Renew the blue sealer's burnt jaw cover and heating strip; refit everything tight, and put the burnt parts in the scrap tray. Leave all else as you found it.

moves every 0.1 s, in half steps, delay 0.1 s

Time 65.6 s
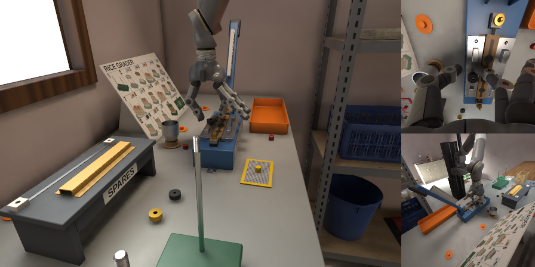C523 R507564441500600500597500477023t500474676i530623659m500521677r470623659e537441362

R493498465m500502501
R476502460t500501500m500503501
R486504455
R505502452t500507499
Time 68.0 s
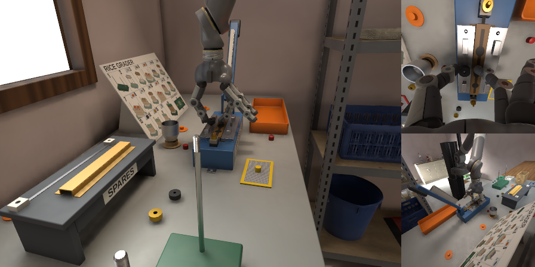C523 R507563435500600500597500477030t500470677i530623659m500523678r470622659e537440358

R485502490t500510497i500493506m500489496r500494505
Ri500491507r500491507
Rt500507498i500493505m500490497r500491507
Ri500494504r500492506
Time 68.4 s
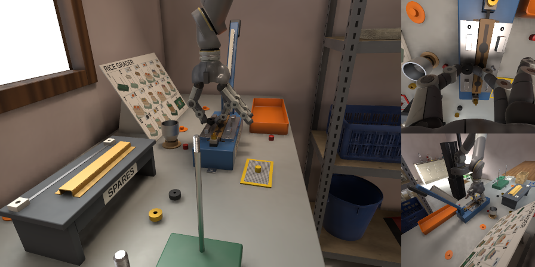C523 R505563434500600500597500477021t500474675i530614666m500519677r470615665e537440357

Ri500494504r500493504
Ri500494504r500496502
Ri500494503r500498501
R498498500r500494503
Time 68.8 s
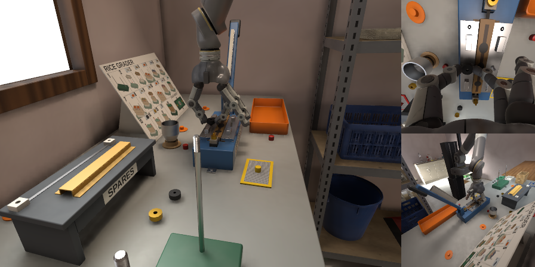C523 R505563434500600500597500477021t500475675i530606671m500519677r470607670e537440357

Ri500497502r500493504
R498494500i500495503m500489496
R498490500r500494503
R498486500i500498501
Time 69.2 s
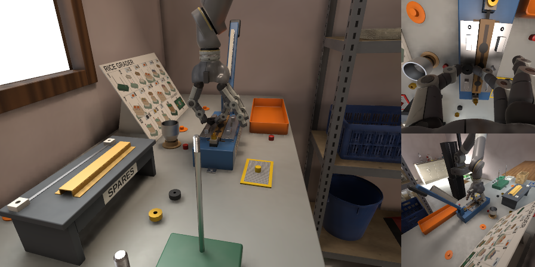C523 R505563434500600500597500477021t500475675i530601674m500520677r470601674e537440357

R498484500
R498482500i500499500r500497501
R500484500
R500490500
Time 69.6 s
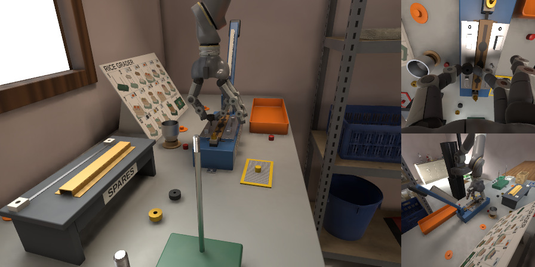C523 R505559434500600500597500477021t500475675i530599675m500519677r470596676e538438356

Ri500498501r500499500
hold
hold
R500476502500494500500
